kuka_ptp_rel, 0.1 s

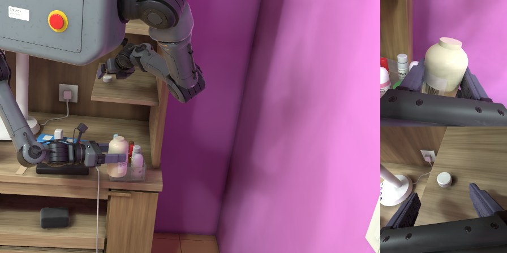R joints 38 10 -54 76 -22 -35 -136, 628 91 981, 60 52 -61, 65 -76 0, 94. L joints 25 14 -121 63 64 5 -127, 325 -71 817, 63 -77 -7, -77 -64 0, 64. Torso joints 545. Base. Camera -1030 -557 1560, 90 17 -39, 24 -96 14

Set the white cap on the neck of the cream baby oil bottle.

R: PTP_REL {A1 0.23, A2 -0.28, A3 -0.05, A4 -0.60, A5 0.04, A6 0.24, A7 -0.09}
L: GRIP(53.7)
